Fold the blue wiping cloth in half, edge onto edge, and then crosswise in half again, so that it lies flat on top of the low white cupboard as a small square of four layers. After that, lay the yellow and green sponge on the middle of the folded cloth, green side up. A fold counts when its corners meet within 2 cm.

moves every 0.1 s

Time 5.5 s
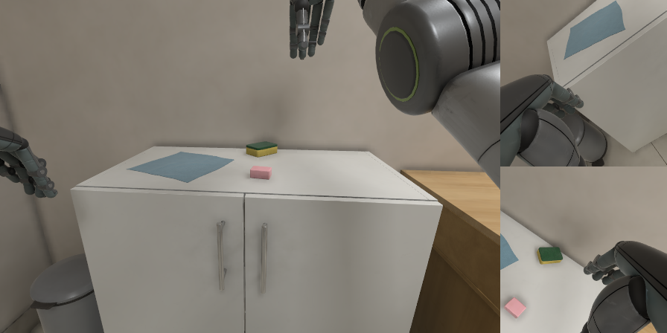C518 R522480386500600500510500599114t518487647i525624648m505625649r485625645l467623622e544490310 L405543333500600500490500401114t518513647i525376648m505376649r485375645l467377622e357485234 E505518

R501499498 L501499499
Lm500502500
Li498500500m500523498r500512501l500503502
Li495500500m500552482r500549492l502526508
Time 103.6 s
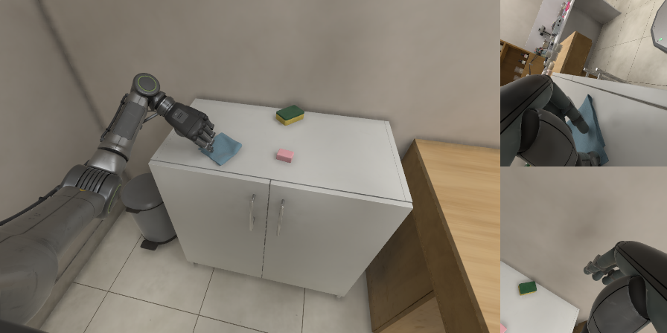C544 R546469388500600500523500597114t518487647i525624648m505625649r485625645l467623622e558479310 L464633410539589524427514567017t518470648i518423649m508448588r488452578l475454571e412607340 E513545

L504501495501501502500t503501500i500498500
L505501495501500502500t503504500i500495500
L505500495501500502500t503501500i500498500
L505500495501500501500t503504499i500495500
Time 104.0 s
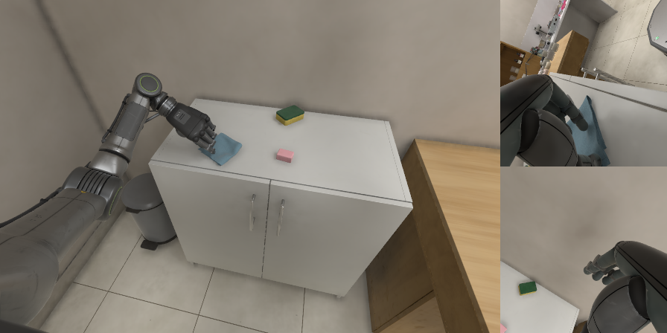C544 R546469388500600500523500597114t518487647i525624648m505625649r485625645l467623622e558479310 L465633409537589525427512568023t518474648i518419649m508448588r488452578l475454571e412608339 E513545

L505500495t503501499i500498500
L505500495t502504500i499495500
L505500495500501501500t502502500
L505500495t502505500i500494500
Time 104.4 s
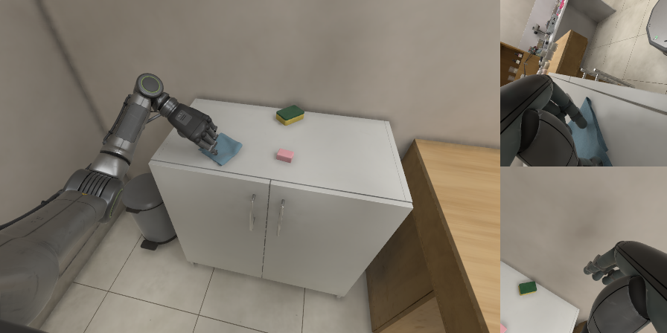C544 R546469388500600500523500597114t518487647i525624648m505625649r485625645l467623622e558479309 L466633408537589526427511568030t519478648i518414649m508448588r488452578l475454571e413609339 E513545

L505500495501500501500t501502500i500498500
L504500495t501504500i500496500
L504500495t501502500
L504500495t501505500i500494500
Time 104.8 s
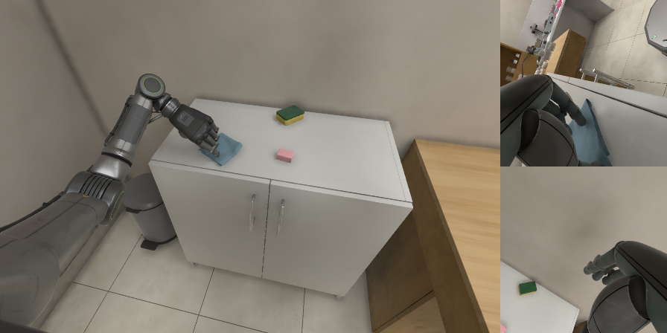C544 R546469388500600500523500597114t518487647i525624648m505625649r485625645l467623622e558479310 L467633407536589527427509568037t519483648i518409649m508448588r488452578l475454571e413610338 E513545

L504500495500501500500t501501500i500498500
L505500495t501504500i500496500
L505500495500501501500t501502501i500498500
L505500495t501504501i500495500
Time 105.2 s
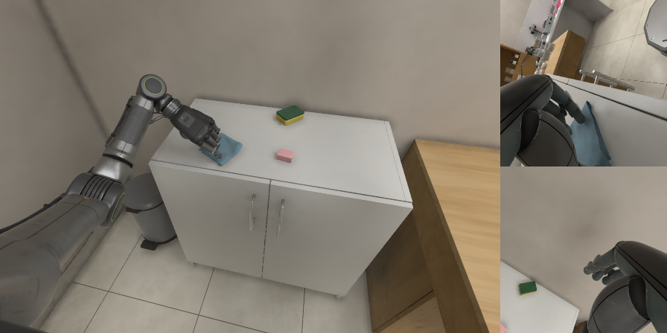C544 R546469388500600500523500597114t518487647i525624648m505625649r485625645l467623622e558479310 L469633406536590527428508569044t518489648i518405649m508448588r488452578l475454571e413611338 E513545

L505500495t501501501i500498500
L504501496500500500500t501503500i500495500
L504501496501500500500
L504500496t501504500i500494500
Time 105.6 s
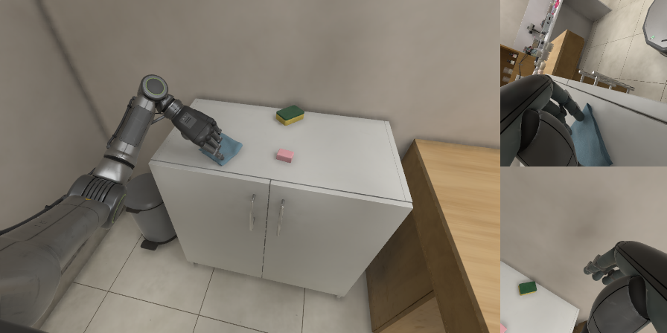C544 R546469388500600500523500597114t518487647i525624648m505625649r485625645l467623622e558479310 L469633405535590527428507569051t518493648i518399649m508448588r488452578l475454571e414612337 E513545

L505500495t501508499i500492500
L504500496500500500500
L504500497
Lt501503500
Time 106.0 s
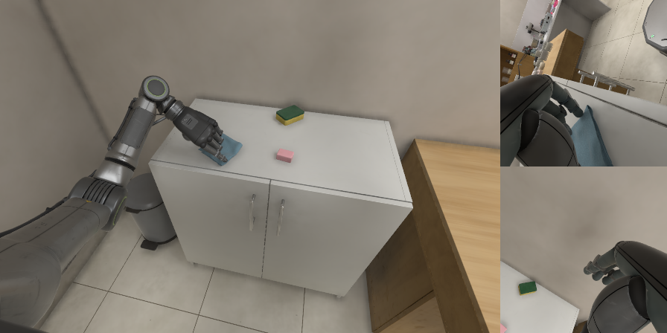C544 R546469388500600500523500597114t518487647i525624648m505625649r485625645l467623622e558479310 L470633404535590528428507569061t518499647i518392649m508448588r488452578l475454571e414613336 E513545

hold
Lt500501501
Lt500499501
Lt500498501
Lt500492500i500505500m500500499r500500499l500500499
Lt501486501i501511501m500500496r500500496l500500497
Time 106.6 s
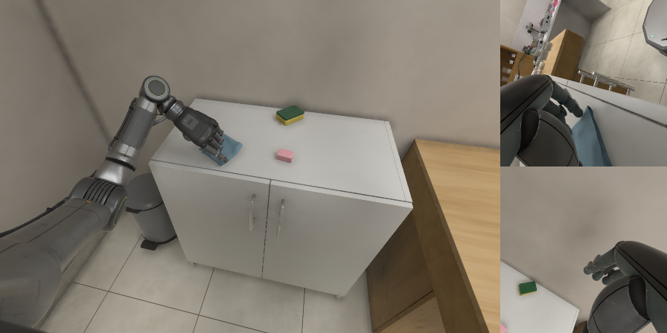C544 R545469388500600500523500597114t518487647i525624648m505625649r485625645l467623622e558479310 L471633404535590528428507569060t517499648i518393649m508448588r488452578l475454571e414613336 E513545

Ri499500500m500492500r500498500 Lt502484500i501512500l501500497
Ri496500500m500469494r500477500l501491504 Lt502486500i501511500m500500496r500500496l501499497
Ri494500500m501441471r501440483l504458506 Lt502487499i500510499m500500496r500500497l501499497
Ri495500499m502441446r503429448l508429483 Lt501486498i500512498m500500496r500500497l500499497
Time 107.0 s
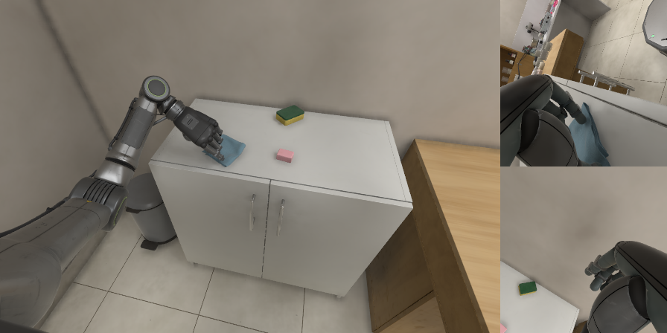C544 R546469388500600500523500597100t518487647i521624648m505586639r485593642l468605629e558479310 L471633404535590528428507569036t517482648i519408650m508448583r489452573l475453566e414613336 E513545

Rr503455439l507440452 Lt501486498i500512498m500500496r500499497l500500497
Rr501487458l503472446 Lt501487498i500511498m500500496r500499497l500500497
Rr501500485l500496470 Lt501490499i501509499m500500496r500499497l500499497
Rm501500494r500501496l500501490 Lt501492499i501507499m500500497r499499497
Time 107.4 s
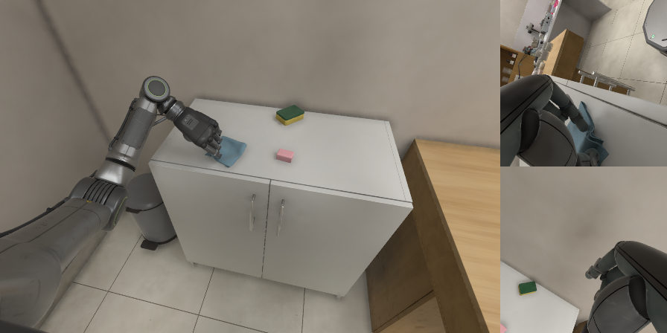C544 R546469388500600500523500597080t518487647i519619649m507552594r488548581l474546574e558479309 L471633404535590528428507569012t518466646i519423647m508448577r489451569l475452562e414613336 E513545

Rr500500498l501501497 Lt501494499i501506499m500499497
Rl501500498 Lt500501501i499499501r499499498l500499499
R501502498l501500499 L500498499t499505502i499496502m500499500r500499499
R500507500499498500500 L499497499t499514503i498486503m500501504r500500502l501501502
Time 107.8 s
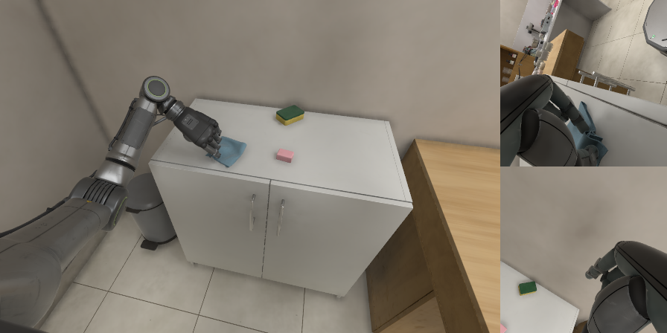C544 R546469388500600500523500597080t518487647i519619649m508552589r488548579l475546571e558479310 L471633404535590528428507569010t519464647i519425648m508447575r488450567l474451561e414613336 E513545

R498514504498497499500 L499495500t499506501i499494501m500500508r500501504l501501504
R496526510497494499500 L498494501t500507500i500493500m500501508r500502509l500502506
R493537515496491498500 L498494501t500501500i500501500m499500507r500501507l500501504
R491550520494488498500 L497495502499500500500t500504500i500497500m500500503
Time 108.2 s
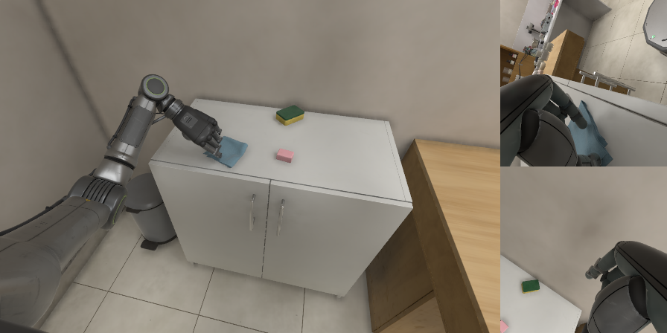C544 R544474390501600498519502598080t518487647i519619649m508552589r488548579l475546571e558483313 L470632404535590528428507569023t518473648i518416649m508448583r488452574l474453566e414612337 E513545

R489559522493486498500 L497497502m500500503r500500503l500500502
R488564522492485498500 L497497502t500505500i500495500
R487567520492484499500 L497498502t500502500i500498500m500500502l501500502
R487568518492484499500 L497498502500500499500t500504500i500496500m500500502l501500502
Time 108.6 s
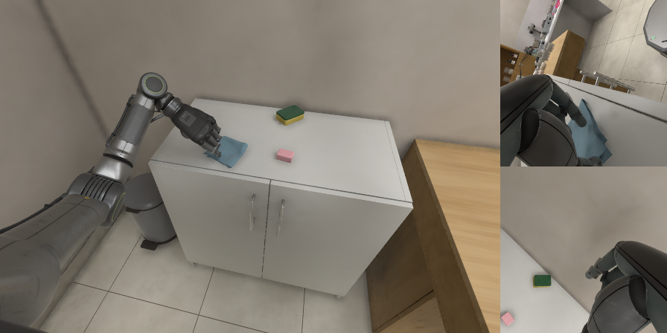C544 R540494398505599489502511599080t518487647i519619649m508552589r488548579l475546571e558496320 L469632405535590527428508569029t518477648i518412649m508448587r488452578l474453569e413611337 E513545

R486569516493484500500 L497498502t500502500i500498500
R486569514493484500500 L496499502499501499500t500505500i500495500
R485570511493483501500 L496499502t501502500i500498500
R485569509493483502500 L496499502t501503500i500498500
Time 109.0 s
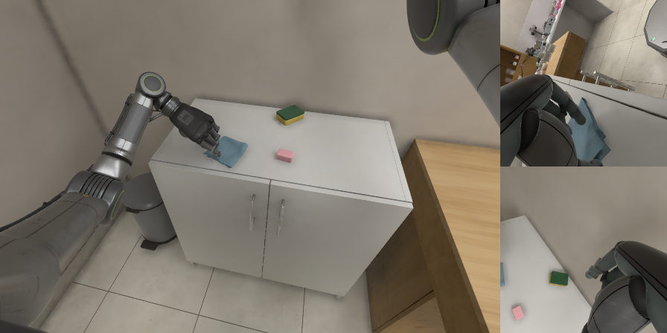C544 R536516403508598483484519597080t518487647i519619649m508552589r488548579l475546571e558512326 L468632406536590526428509569035t518481648i518407649m508448588r488452578l475453570e413609338 E513545

R485570506493483502500 L497499502t500498500i500501500
R484570504494483503500 L497498502500500499500t500494500i500505500m500500499r500500499
R484570501494483503500 L497498502t500498500i500502500m499500500r500500501
R483570499494483504500 L497498502499500499500r500500501
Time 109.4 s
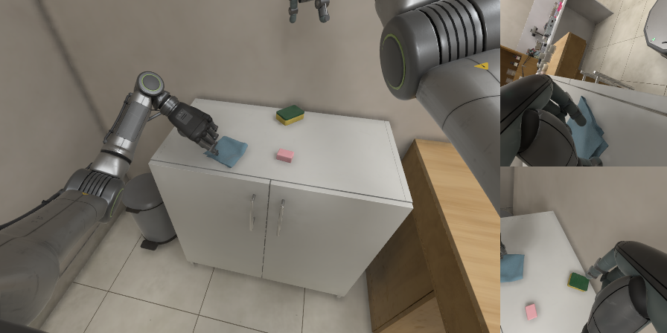C544 R531538405510597477466525591080t518487647i519619649m508552589r488548579l475546571e558528330 L467632407537589525429510569030t518478648i518411649m507448588r488452578l475453570e413608339 E513545

R482569496494484505500 L497499502t500496500i500504500m500500499r500500499
R481569494495484505500 L497499502t500499500i500502500m501500500r500499500
R481568492495484506500 L497498502t500496500i500505500
R480568489495483507500 L497498502499500499500t500496500i500505500m500500501
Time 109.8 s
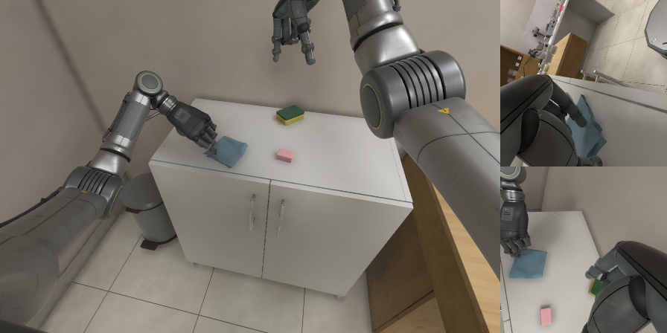C544 R525560404510596473449528582080t518487647i519619649m508552589r488548579l475546571e557546331 L465632408537589524429511569027t518476648i518413649m508448588r488452579l475453570e412607339 E513545

R480567486495483508500 L497498502
R479567483496483508500 L496499503499500498500t500496500i500505500
R478566481496484509500 L496499503498500498500t500496500i500505500
R477565479496484510500 L495499503498500498500i499505500r500501500
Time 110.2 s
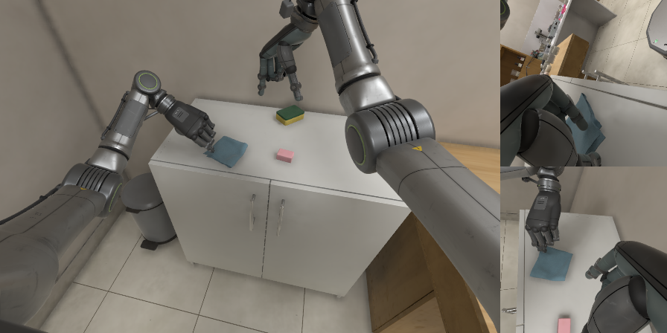C544 R518581400507595470433527569080t518487647i519619649m508552589r488548579l475546571e556563330 L464632409539589523429513569019t518471648i518419649m508448588r488452579l475453570e412606340 E513545

R476563477496484510500 L495499503498500497500t500496500i500505500
R475562474497484511500 L495499504498500497500t500496500i500504500
R475560472498485512500 L496499504497500497500t499496500i500505500
R475558470498486513500 L496499504497500497500t499496500i500504500
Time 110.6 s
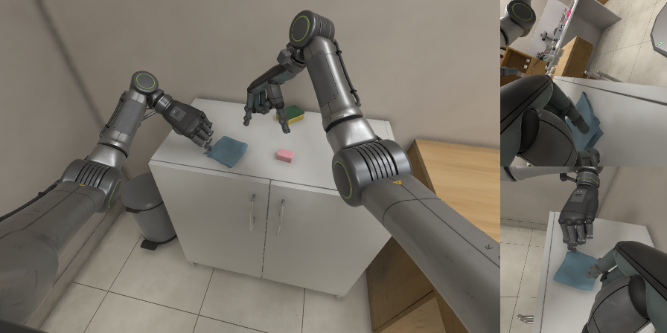C544 R510601393502595468419521555080t518487647i519619649m508552589r488548579l475546571e553580325 L463632411542588520430518569012t518466648i518425649m508448588r488453579l475453570e412603342 E513545

R476554472498487512500 L496499503497500498500t499496500i500505500
R478549476498489511500 L495499503497500498500t500496500
R481544482499492508500 L495499503498500498500t500496500
R486539489499495506500 L496500503498500498500t501497499i501504499r500500499
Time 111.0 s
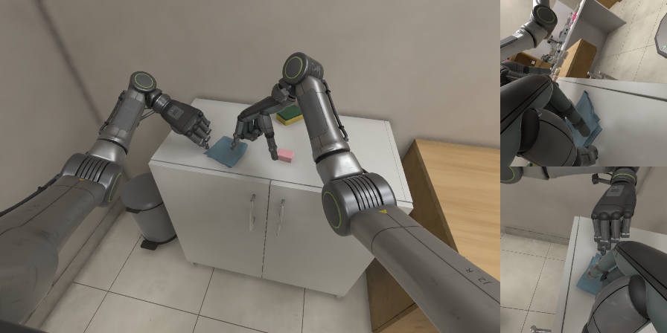C544 R502618386495594466411511544080t518487647i519619649m508552589r488548579l475546571e550594320 L461632412545588517430522568004t518461648i519430650m508448588r488453579l475453570e413601344 E513545

R490534495 L498502502t500498500i500499500r500499500
R493529500 L499502500499500499500i500499500
R494525502 L500502499
R495520503
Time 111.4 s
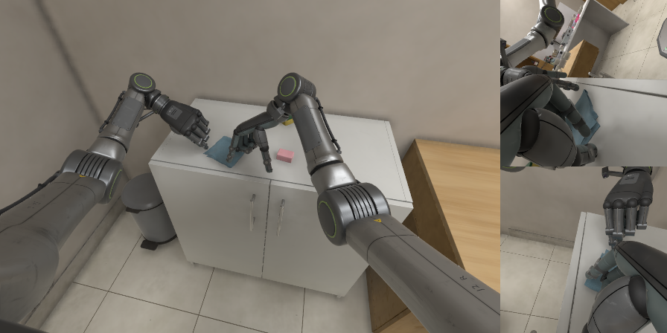C544 R499628385493593465410509542080t518487647i519619649m508552589r488548579l475546571e548597318 L461633413546587516431524568002t518459648i519430649m508448589r488452579l475453570e413599344 E513545

R496515502501500500500
R498510502
R499506501
hold
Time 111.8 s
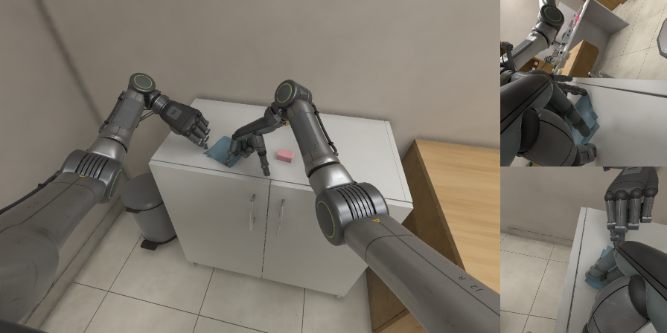C544 R498632387493594465410509542080t518487647i519619649m508552589r488548579l475546571e548596318 L460633413546587516431524568002t517459648i519430649m508448589r488452579l475453570e413599345 E513545

Ri499507498
Ri499508497
Lt502501500
Ri499506498
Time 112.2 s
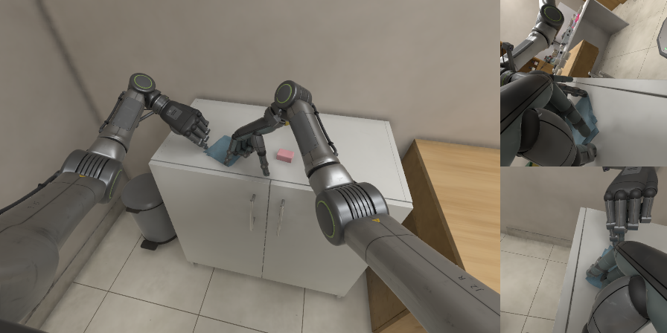C544 R497633387493594466410508542082t518487647i519622648m508552589r488548579l475546571e548596318 L460633413546587516430524568002t517459648i519430649m508448589r488452579l475453570e413599345 E513545

Lt502501501
hold
hold
hold
Ri499500500 L502499497501501501500
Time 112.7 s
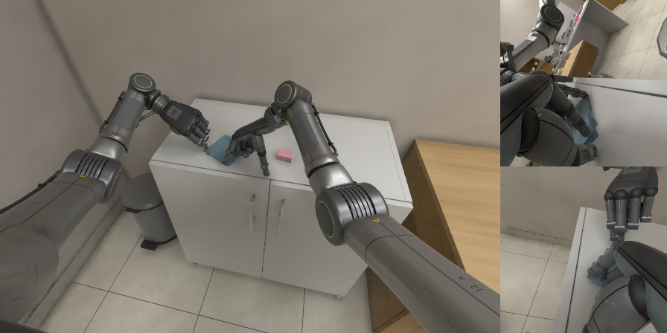C544 R497633387493594466410508542084t518487647i518627647m508552589r488548579l475546571e548597318 L460633413546587516431524568001t517458648i519430649m508448589r488452579l475453570e413599345 E513545

L503498496502501502500
Ri499499500 L505498494502501501500t502501500
L507498492500500500500
Ri500498500 L507499491
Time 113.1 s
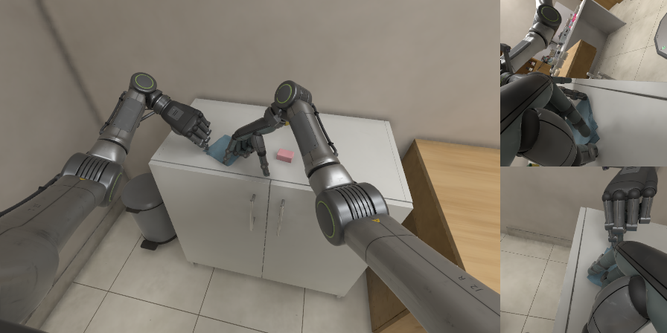C544 R497633387493594466410508542084t518487647i518627647m508552589r488548579l475546571e548597318 L462633412545588517431522569002t519459648i519430649m508448589r488452579l475453570e413601344 E513545

Ri500498501 L506499492499499499500
Ri500498501 L505499494
Ri500497501
hold
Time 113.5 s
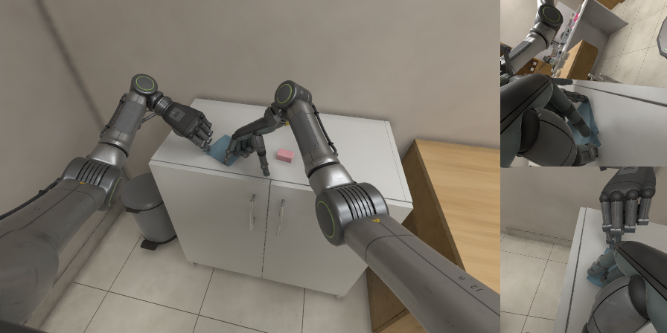C544 R497633387493594466410508542083t518487647i518625647m508552589r488548579l475546571e548597318 L463633411545588517430523568002t519460648i519430649m508448589r488452579l475453570e413603342 E513545

hold
Ri500498501 Lt500499500
hold
Ri500497501
hold
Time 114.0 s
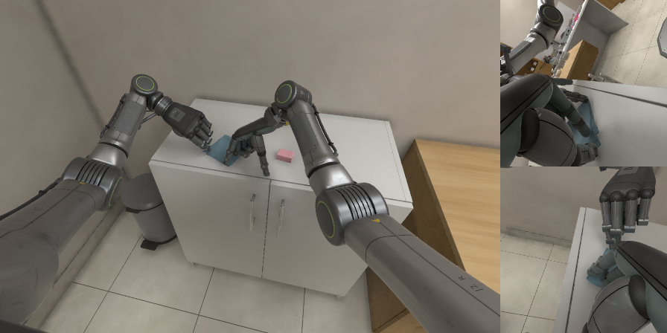C544 R497633387493594466410508542083t518487647i518624648m508552589r488548579l475546571e548597318 L463633410545587517430523568002t518459648i519430649m508448589r488452579l475453570e413603342 E513545

L501499498500500499500
L502499498t500500499
L503500497t500501499
L505500496499500499500
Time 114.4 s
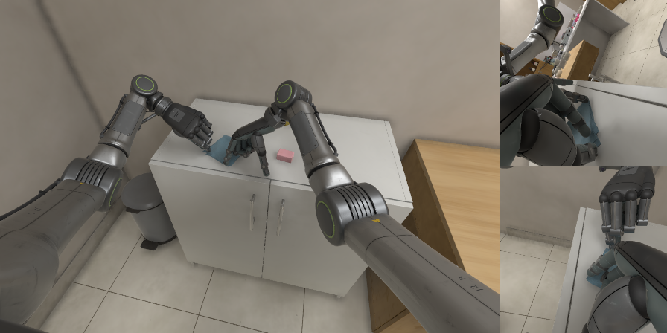C544 R497633387493594466410508542083t518487647i518624648m508552589r488548579l475546571e548597318 L463633410546587517431524568002t518459647i519430649m508448589r488452579l475453570e413603342 E513545

L506501495
L506501494t500500501
L506501494499500499500t500500501
Ri500497500 L506501494
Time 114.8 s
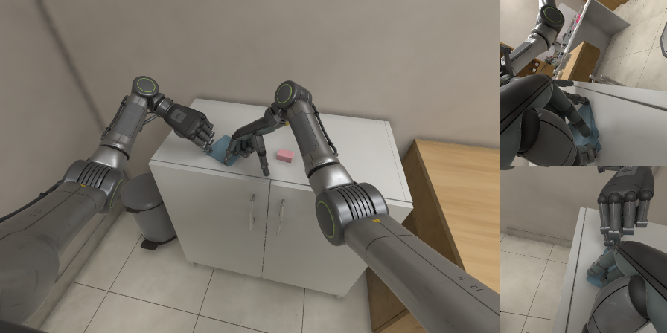C544 R497633387493594466410508542083t518487647i518624648m508552589r488548579l475546571e548597318 L465633409547587516431525568002t516459648i519430649m508448589r488452579l475453570e413604342 E513545

L505500494499500499500
Ri500496501 L505500494
Ri500496502 L504500495499499499500t503500500
Ri499494502
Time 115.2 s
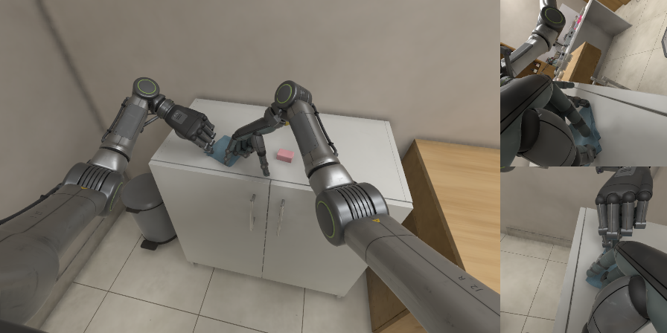C544 R497633387493594466410508542082t518487647i518622648m508552589r488548579l475546571e548597318 L466633408547587516431526567002t516460648i519430649m508448589r488452579l475453570e413606341 E513545

Ri499492502 Lt504500500
hold
Ri500494501
Lt504500501
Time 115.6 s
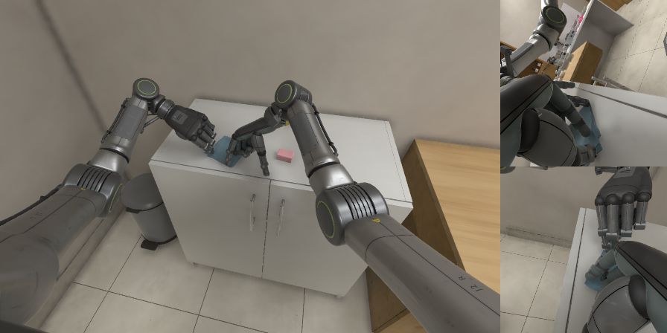C544 R497633387492594466410508542079t518487647i518616650m508552589r488548579l475546571e548597318 L466633408548587516430526567002t517459648i519430649m508448589r488452579l475453570e413606340 E513545

hold
Ri500497501
Ri500497501
Ri500496501 Lt504501500
hold
hold
Ri499497500 Lt505501500
hold
Ri499498500
hold
hold
Ri500497501
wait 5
Ri499498500
Lt504502501
Ri499499500
hold
hold
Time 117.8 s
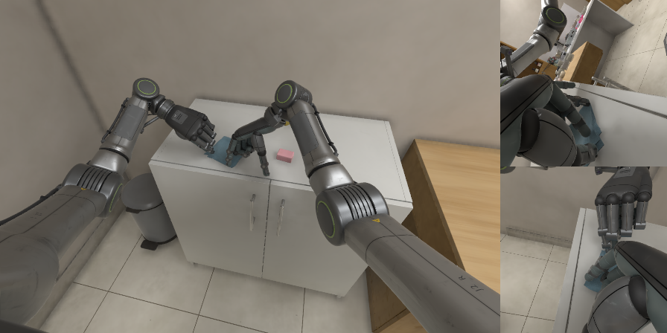C544 R497633387492594466410508542078t518487647i518614650m508552589r488548579l475546571e548597318 L466633408548586516430526567002t518459648i519430649m508448589r488452579l475453570e413606341 E513545

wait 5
Lt503502501
Ri500498501
hold
Ri500498500
Ri500499500
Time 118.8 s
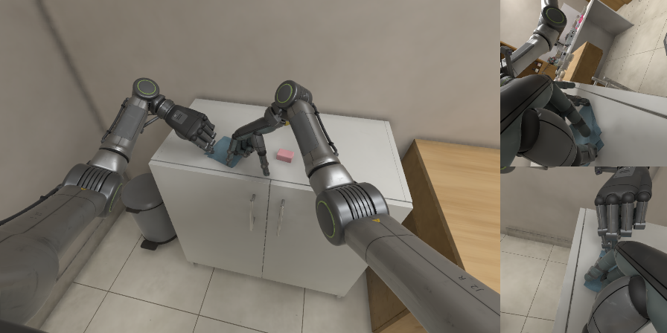C544 R497632387492594466410508542078t518487647i518614650m508552589r488548579l475546571e548597318 L466633408548586516430526567002t518459648i519430649m508448589r488452579l475453570e413606341 E513545

Ri500500499
hold
Ri499501500
Ri499500500 Lt503503500
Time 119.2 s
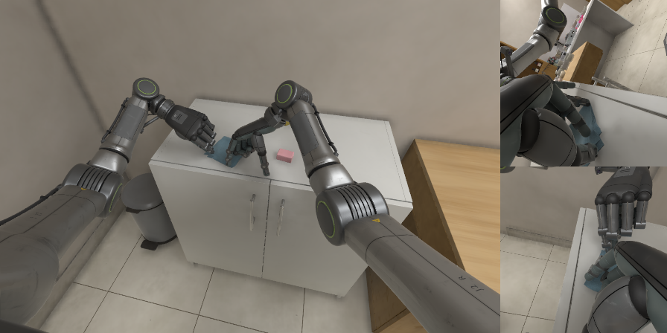C544 R497633387492594466410508542078t518487647i518615650m508552589r488548579l475546571e548597318 L466633408548586516430526567002t518459648i519430649m508448589r488452579l475453570e413606341 E513545

Ri499499500
hold
Ri500498501
hold
Ri500498501
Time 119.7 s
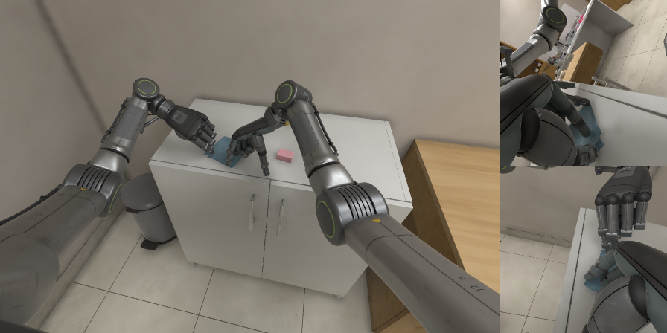C544 R497633387492594466410508542078t518487647i519614650m508552589r488548579l475546571e548597318 L466633408548586516431526567003t518460648i519430649m508448589r488452579l475453570e413606341 E513545

hold
Ri499499500 Lt503502501
Ri499500499
Ri499501499
R501500498
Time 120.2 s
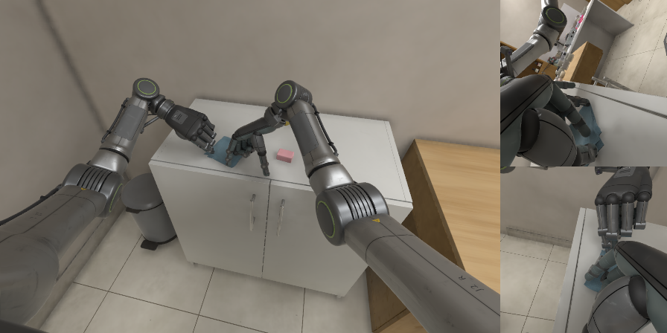C544 R497633387492594466410508542078t518487647i518615650m508552589r488548579l475546571e548597318 L466633408548586516431526567002t518459648i519430649m508448589r488452579l475453570e413606341 E513545

R502497497
R505494496
R512492494i500499500
R518492493
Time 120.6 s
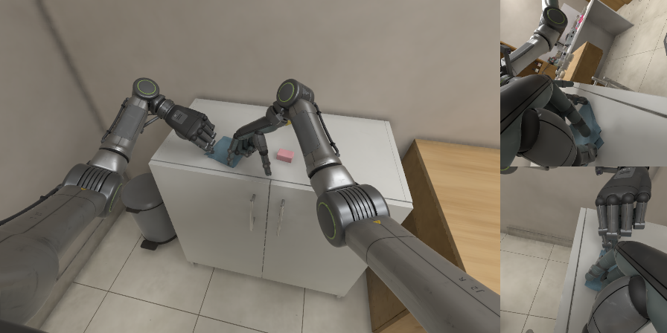C544 R499631386493594466410509542078t518487647i518614650m508552589r488548579l475546571e548597318 L466633408548586516431526567002t518459648i519430649m508448589r488452579l475453570e413606340 E513545

R523494491i500506499
R523498490i500509498
R518503491499499500500
R512508494i500504499
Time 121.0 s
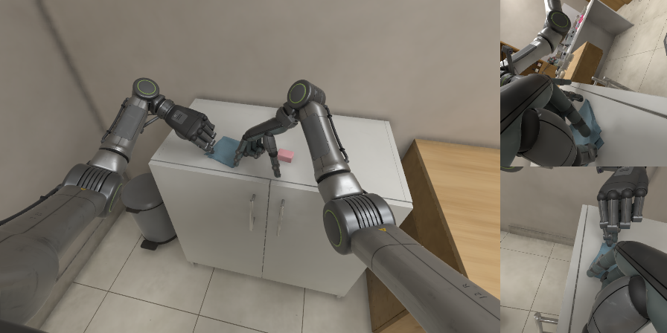C544 R506631384493594466410509542082t518487647i518623648m508552589r488548579l475546571e552602316 L466633408548586516430526567002t518459648i519430649m508448589r488452579l475453570e412606340 E513545

R507509497
R504508498
R502505498
hold
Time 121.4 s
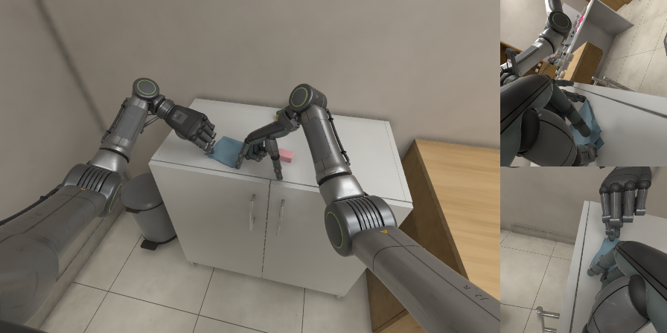C544 R507633383493593465410509542083t518487647i518625647m508552589r488548579l475546571e553603315 L466633408548586516430526567002t518459648i519430649m508448589r488452579l475453570e412606340 E513545

Lt503503501
Lt502503501
Ri500499500
hold
R500500499500500499500
hold
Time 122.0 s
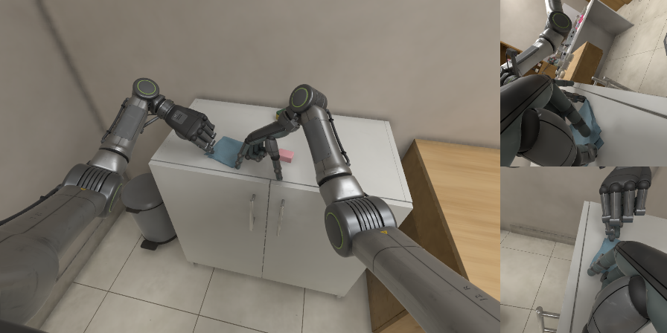C544 R507634383493594465410509542083t518487647i518625647m508552589r488548579l475546571e553603315 L466633408548586516430526567002t518459648i519430649m508448589r488452579l475453570e412606340 E513545

Ri501498501
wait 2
Ri500498500
R501500498i500497501 L501501498500501500500
Ri500496501 L502501498
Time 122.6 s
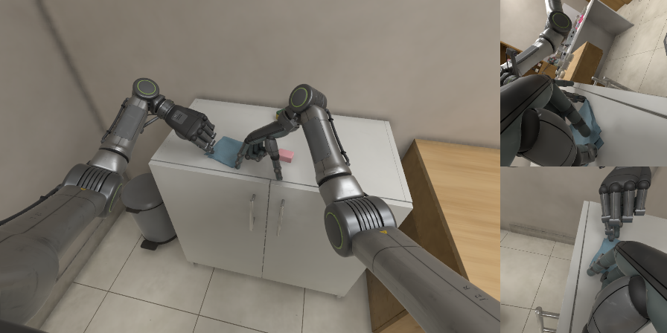C544 R507634384493594466410509542083t518487647i518624647m508552589r488548579l475546571e553603315 L466633408548586515431526567002t518459648i519430649m508448589r488452579l475453570e412606341 E513545

Ri500494502 L504500497
Ri500493502 L505500496499502500500t503503501
Ri500492502 L506500495
Ri500492502 L506500495499502500500
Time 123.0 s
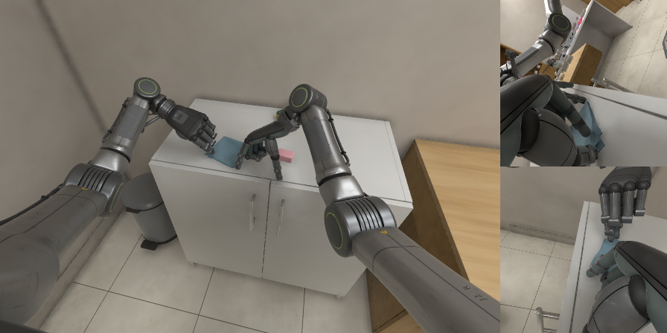C544 R507633383493594466410509542081t518487647i519621648m508552589r488548579l475546571e553603315 L467633407548587515432526568005t518462649i519430649m508448589r488452579l475453570e413606341 E513545

Ri500492502 L506500495499502500500
Ri499492502 L506500495i500499500
Ri499492502 L506500496500502500500t503500500
L505499496t503499500
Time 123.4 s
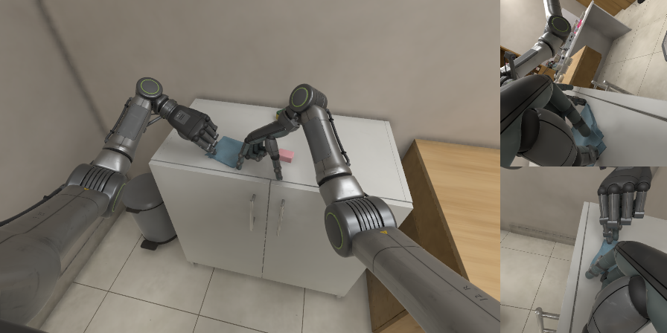C544 R507633383493594466410508542080t518487647i519618649m508552589r488548579l475546571e553603315 L469632406548587513433527569005t518462649i519430649m508448589r488452579l475453570e414606341 E513545

Ri499493501
Ri499493501 Lt502498499
Lt501498499
hold
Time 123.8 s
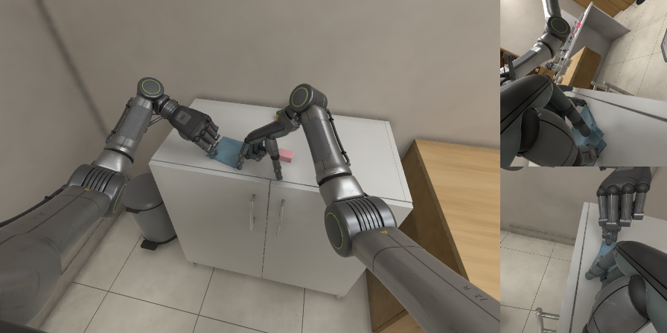C544 R507633383493594466409508542079t518487647i518617650m508552589r488548579l475546571e553603315 L469632405548587513433527570003t520460648i519430649m508448589r488452579l475453570e415607341 E513545

Ri499493501 Lt499499500
Lt498500500
hold
Ri499493501
hold
hold
hold
hold
hold
hold
hold
Ri500494501
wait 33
Ri499494501
hold
hold
hold
R503501499 L501500499
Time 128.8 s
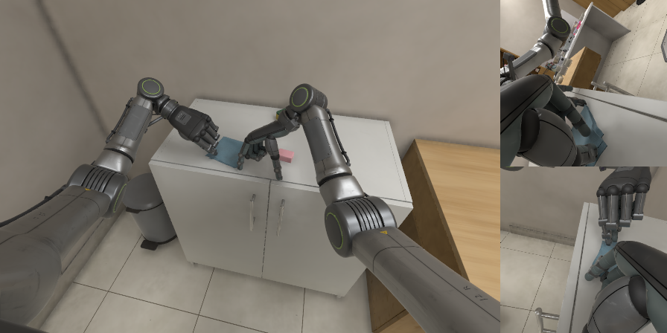C544 R507633383492594466409508542078t518487647i518615650m508552589r488548579l475546571e553603315 L469632405548587513433527570003t518460648i519430649m508448589r488452579l475453570e415607341 E513545

R505501499
R507500500
R508500501
R507501502i499495501
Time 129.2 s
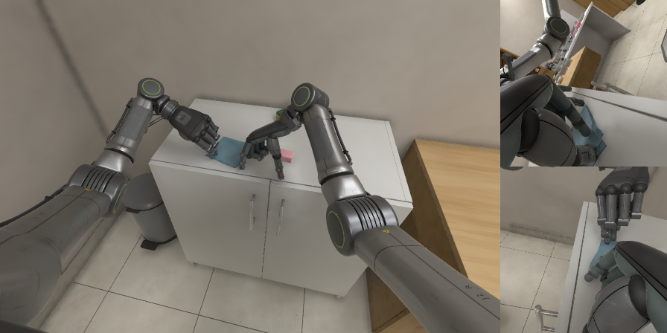C544 R508633384493594466409508542077t518487647i518613650m508552589r488548579l475546571e554603316 L469633405548587513433527570003t518460648i519430649m508448589r488452579l475453570e415607341 E513545

R504501503
R501502503
R499502503
R497502502i499499500
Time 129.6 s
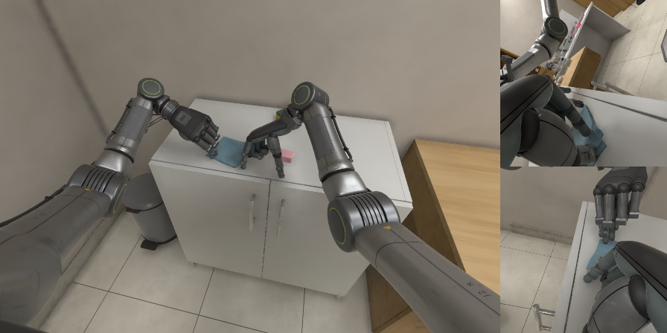C544 R508633385493594465409508541075t518487647i519609651m508552589r488548579l475546571e554601317 L469633405548587513433527570003t518460648i519430649m508448589r488452579l475453570e415607341 E513545

R497502502
R496502502i498502499
R496502502i498504499
R495502502i497506499
